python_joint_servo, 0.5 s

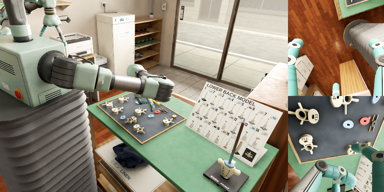R joints 69 45 -85 110 94 -112 148, 495 -266 134, 20 -21 -96, 66 -69 29, 63, tips 0 28 102, 39 22 147, -39 23 147. L joints 113 61 -75 123 -119 146 -79, 344 295 454, 0 0 -100, 0 -100 0, 142, tips 0 82 147, 71 -41 147, -71 -41 147. Torso joints 444. Base. Camera -354 -806 778, 73 48 -49, 57 -82 3
right.servo_j([1.205, 0.790, -1.483, 1.922, 1.638, -1.960, 2.584])
right.gripper.move(0.063)
right.move_thumb(0.000, 0.028, 0.102)
right.move_index(0.039, 0.022, 0.147)
right.move_middle(-0.039, 0.023, 0.147)
left.servo_j([1.966, 1.060, -1.309, 2.140, -2.074, 2.550, -1.385])
left.gripper.move(0.142)
left.move_thumb(0.000, 0.082, 0.147)
left.move_index(0.071, -0.041, 0.147)
left.move_middle(-0.071, -0.041, 0.147)
torso.move(0.444)
base.move(0.000, 0.000, 0.000)

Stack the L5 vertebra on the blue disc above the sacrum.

right.servo_j([1.168, 0.467, -1.484, 1.794, 1.716, -1.907, 2.308])
right.move_middle(-0.038, 0.022, 0.147)
left.servo_j([1.966, 1.061, -1.308, 2.141, -2.073, 2.550, -1.384])
